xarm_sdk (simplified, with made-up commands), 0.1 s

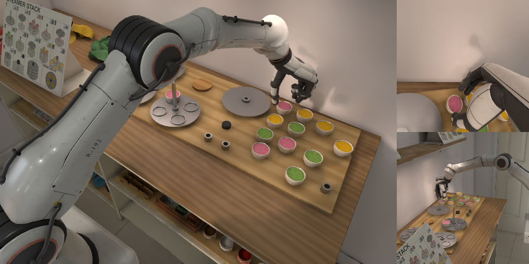R 868 -183 926, 1 0 -100, 77 -64 1, 61, tips 21 25 177, 34 107 178, 9 108 178, -14 57 94, -31 55 84. Base. Camera 55 -348 1514, 60 39 -70, 55 -83 1
arm.set_servo_cartesian([868.0, -183.3, 925.7, 179.5, -0.1, 50.0])
arm.set_gripper_position(380)
arm.move_thumb(21.2, 25.3, 176.6)
arm.move_index(33.6, 107.3, 178.3)
arm.move_middle(8.8, 107.6, 178.2)
arm.move_ring(-13.9, 57.0, 93.6)
arm.move_little(-30.6, 55.5, 84.3)
base.move(0.0, 0.0, 0.0)

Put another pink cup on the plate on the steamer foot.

arm.set_servo_cartesian([867.7, -183.8, 923.3, 179.5, -0.1, 50.0])
arm.set_gripper_position(378)
arm.move_thumb(21.3, 25.2, 176.6)
arm.move_ring(-14.0, 57.1, 93.4)
arm.move_little(-30.3, 55.4, 84.3)
base.move(0.0, 0.1, 0.0)
